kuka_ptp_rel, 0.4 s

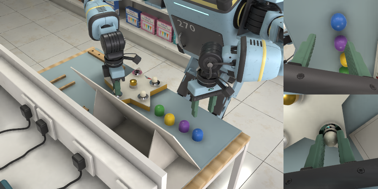R joints 124 18 -107 90 -81 75 -83, 517 -57 68, 0 1 -100, 47 88 1, 22. L joints 126 61 -100 120 94 -87 -54, 432 283 118, 0 0 -100, 92 -39 1, 51. Torso joints 416. Base. Camera 1117 694 809, -55 -56 -62, -71 71 -1

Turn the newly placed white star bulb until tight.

R: PTP_REL {A1 2.18, A2 -0.56, A3 -2.87, A4 0.35, A5 2.07, A6 -2.26, A7 50.70}
R: GRIP(18.1)
L: PTP_REL {A1 0.10, A2 0.02, A3 0.06, A4 0.04, A5 0.06, A6 -0.07, A7 0.02}
